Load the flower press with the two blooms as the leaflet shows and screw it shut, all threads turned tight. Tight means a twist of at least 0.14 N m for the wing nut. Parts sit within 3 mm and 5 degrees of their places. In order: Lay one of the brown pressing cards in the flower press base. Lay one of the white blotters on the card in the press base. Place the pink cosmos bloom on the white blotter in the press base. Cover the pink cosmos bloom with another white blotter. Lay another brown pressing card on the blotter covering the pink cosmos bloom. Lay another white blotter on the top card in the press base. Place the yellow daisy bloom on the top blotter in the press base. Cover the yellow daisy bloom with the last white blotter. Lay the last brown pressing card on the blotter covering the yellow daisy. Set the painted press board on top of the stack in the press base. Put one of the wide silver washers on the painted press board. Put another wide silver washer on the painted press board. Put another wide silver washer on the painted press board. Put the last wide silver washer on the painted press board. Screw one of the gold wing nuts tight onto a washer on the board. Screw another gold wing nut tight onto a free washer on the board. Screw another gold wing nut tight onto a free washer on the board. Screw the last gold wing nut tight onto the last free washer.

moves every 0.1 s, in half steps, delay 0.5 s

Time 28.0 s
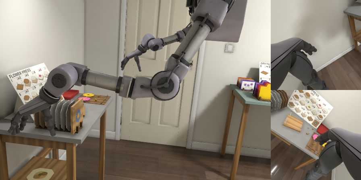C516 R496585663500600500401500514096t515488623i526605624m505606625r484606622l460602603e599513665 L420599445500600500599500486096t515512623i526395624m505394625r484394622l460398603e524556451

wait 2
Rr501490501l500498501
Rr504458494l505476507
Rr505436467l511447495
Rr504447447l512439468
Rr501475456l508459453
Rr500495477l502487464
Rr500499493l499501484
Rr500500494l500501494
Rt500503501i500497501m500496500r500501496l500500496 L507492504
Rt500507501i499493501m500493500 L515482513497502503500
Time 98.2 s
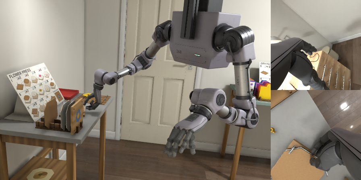C516 R429642631422561486560579510012t515534624i522560625m505560625r489540566l473537559e517573673 L543610444491596472584522549096t515512623i526395624m505394625r484394622l460398603e627602514

R495440505492530506500t501506499i500497499m500497499r500500498l500500499
R478448504480560511500t500499500i500501500m500501500r500500501l500501500
R466462503468588518500t500503499i500498499m500498499r500500499
R461476497463602521500t499498501i500501501m500501501r500500501l500500501
R463482490461606520500
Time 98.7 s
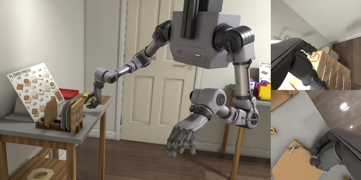C516 R429639632422561487560579510011t515534624i522560625m505560625r489540566l473537559e515568676 L543610444491596472584522549096t515512623i526395624m505394625r484394622l460398603e627602514

R467486478457606519500t500498501
R470488465453606520500
R474488445449606519500
R478488423443608517500
R480482401442602515500
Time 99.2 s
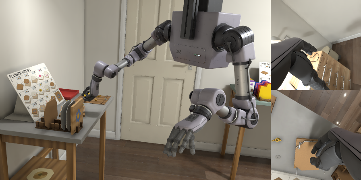C516 R424627634417553517547583470008t515536623i521558625m505559624r489540565l473538559e510562679 L543610445491596472584522549096t515512623i526395624m505394625r484394622l460398603e627602514

R482476385438600514500
R481466374439596512500
R483456368439592510500
R482446364440590508500
R485444369442584507500
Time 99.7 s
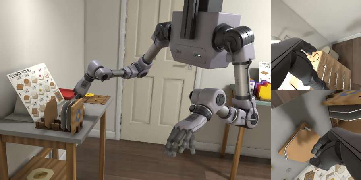C516 R417624624454563563471556423010t515534624i522559626m505559625r489540566l473538560e511586655 L543610444491596472584522549096t515512623i526395624m505394625r484394622l460398603e626602514

R489454385446578508500
R493468400450574507500
R496496439461558506500
R498514470474540505500
R500516494487520503500
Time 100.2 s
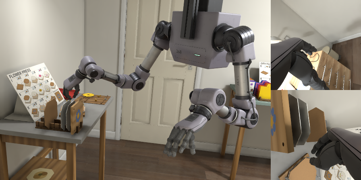C516 R414617595493589544414517451010t515534624i522559626m505559625r489540566l473538560e504596617 L543610444491595472584522549096t515512623i526395624m505394625r484394622l460398603e626602514

R501506498496508501500
hold
R500500500
R499504502
R499512502
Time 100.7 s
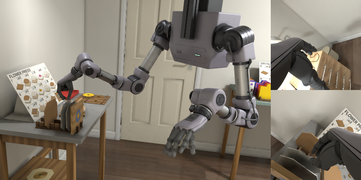C516 R412610569503600502401503510010t515534624i522559626m505559625r489540566l473538560e503594597 L543610444491596472584522549096t515512623i526395624m505394625r484394622l460398603e626602514

R500522500
R502528501
R502528501
R500516500
R500506500
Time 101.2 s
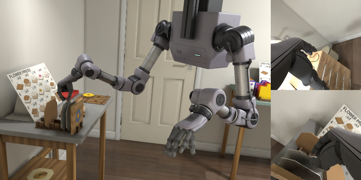C516 R412611569502600500401502514010t515534624i522559626m505559625r489540566l473538560e503594597 L543610444491596472584522549096t515512623i526395624m505394625r484394622l460398603e627602514

hold
Rt500502500i500497500m500498500
Rt500505500i499494500m500495500
Ri499494500m500495500
Rt500505500i499494500m500494500
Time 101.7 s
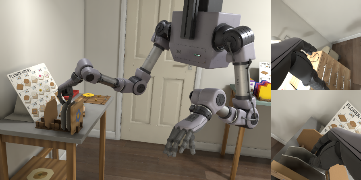C516 R413617569503600500401503514010t515534624i522559626m505559625r489540566l473538560e505595598 L543610444491596472584522549096t515512623i526395624m505394625r484394622l460398603e627602514

Rt500505500i500496499m500495500
Rt500502499m500499499
Rt501508497i500495498m500498498r500500499l500500498
Rt501513494i499493497m500495496r500500497
Rt502514495i499492497m500494497l500500497
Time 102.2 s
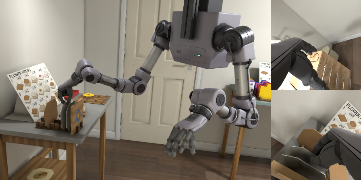C516 R413617569502600500401502514001t515538624i521554626m505555626r489540566l473538560e505595598 L543610444491596472584522549096t515512623i526395624m505394625r484394622l460398603e627602514

R500498500i499491497m500494497r500500497
R500484500r500500497l500500498
R500464500l500500498
R500446506t502514495r500500497l500500498
R500436516502496501500
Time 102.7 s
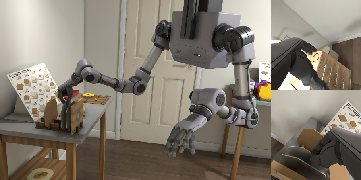C516 R413617569502600500401502514000t515540624i521552626m505553625r489540564l473538558e505595598 L543610444491596472584522549096t515512623i526395624m505394625r484394622l460398603e627602514

R502448551518480501500m500495498r500501497l500501498
R503468584537462500500
R506490612552446500500
R507500624558440502500r500501498l500501498
R509510629564432501500
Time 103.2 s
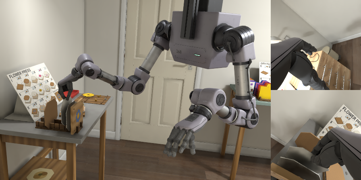C516 R413609569502600499401502514000t515540624i521552626m505552625r489540560l473538555e504594598 L543610444491596472584522549096t515512623i526395624m505394625r484394622l460398603e627602514

R509520623569428499500
R509534615574424496500
R508544604578420495500r500501500l500501499
R508544590579418493500
R509538579579414491500
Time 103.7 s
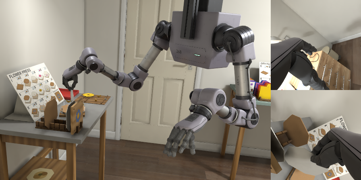C516 R414603595493593537403503474000t515540624i521552626m505553625r488542557l473539553e502594616 L543610444491596472585522549096t515512623i526395624m505394625r484394622l460398603e627602514

R510532567579412491500
R514528554576412490500
R518528538574410490500
R520526526572412489500
R525528513567414490500
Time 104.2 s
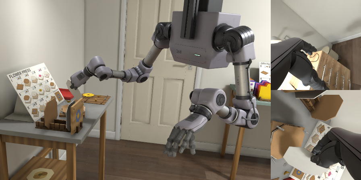C516 R414611624454554571442543431000t515540624i521552626m505553625r488543556l472540551e511590649 L543610444491596472585522549096t515512623i526395624m505394625r484394622l460398603e627602514

R528528504558418491500
R532534497552422492500
R531540494546430492500
R527544493535446493500
R520540495524460496500
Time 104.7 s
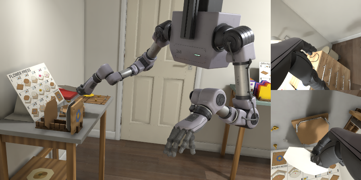C516 R417617634410519539499588453000t515540624i521552626m505553625r488543556l472540551e520575672 L543610445491596472585522549096t515512623i526395624m505394625r484394622l460398603e627602514

R509524496513480499500
hold
hold
R500498500501500498500
hold
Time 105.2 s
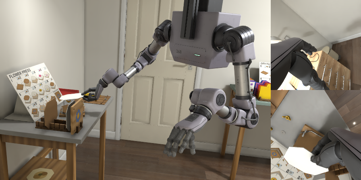C516 R424626631402519491520598496000t515540624i521552626m505553625r488543556l472540551e524565681 L543610444491596472585522549096t515512623i526395624m505394625r484394622l460398603e627602514

R500500500500500500500
hold
hold
R496504501501502496500
R493514502503504490500
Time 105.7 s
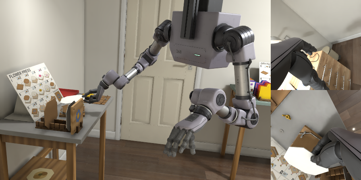C516 R425629630404521483521598504000t515540624i521552626m505553625r488543556l472540551e526567680 L543610444491596472584522549096t515512623i526395624m505394625r484394622l460398603e627602514

R496528501503504490500
R498540499502504492500
R502542499
R501538498
R500522500
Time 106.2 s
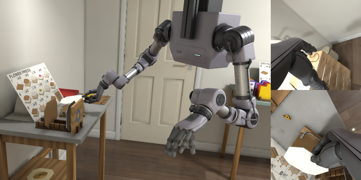C516 R424629630404522484522597504000t515540624i521552626m505553625r488543556l472540551e526568680 L543610445491596472584522549096t515512623i526395624m505394625r484394622l460398603e627602514

R500508500t501510496i499493497m500497498
Rt500503499i500498499m500499499
Rt500499500i500501500m500501500
hold
Rt500499500i500501500m500501500
